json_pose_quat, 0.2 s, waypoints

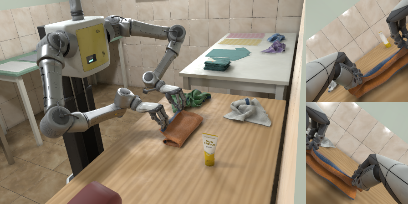R 575 -122 84, 48 3 -88, 88 6 48, 0, tips 17 41 135, 25 56 136, 7 57 138, -11 51 132. L 581 62 85, 47 -5 -88, -87 9 -48, 0, tips 17 -40 135, 26 -55 136, 7 -54 136, -12 -52 132. Base. Camera 1066 -1055 686, -46 79 -42, 88 46 -9
{"right": {"position": [0.575, -0.122, 0.084], "rotation": [0.170, 0.660, 0.709, 0.180], "gripper": 0.000, "thumb": [0.017, 0.041, 0.135], "index": [0.025, 0.056, 0.136], "middle": [0.007, 0.057, 0.138], "ring": [-0.011, 0.051, 0.132]}, "left": {"position": [0.581, 0.062, 0.085], "rotation": [0.162, -0.650, 0.719, -0.185], "gripper": 0.000, "thumb": [0.017, -0.040, 0.135], "index": [0.026, -0.055, 0.136], "middle": [0.007, -0.054, 0.136], "ring": [-0.012, -0.052, 0.132]}, "base": [0.000, 0.000, 0.000]}

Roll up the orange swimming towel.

{"right": {"position": [0.565, -0.122, 0.059], "rotation": [0.190, 0.655, 0.703, 0.201], "thumb": [0.023, 0.085, 0.110], "index": [0.019, 0.031, 0.124], "middle": [0.005, 0.038, 0.128]}, "left": {"position": [0.572, 0.062, 0.059], "rotation": [0.183, -0.645, 0.713, -0.207], "thumb": [0.023, -0.086, 0.110], "index": [0.018, -0.029, 0.123], "middle": [0.005, -0.039, 0.128], "ring": [-0.012, -0.051, 0.132]}}
